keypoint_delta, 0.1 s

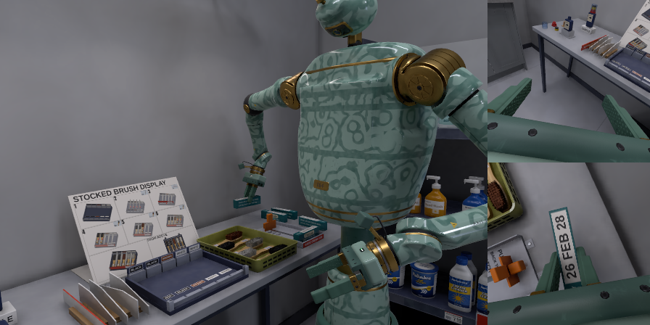R 6 401 1647, -35 90 -24, -57 -1 82, 25. L 130 335 675, -91 40 6, 10 8 99, 110. Base. Camera 1338, 0 14 99, 100 3 0

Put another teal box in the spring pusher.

R522490470468499540506499503 L500500500 B500500500
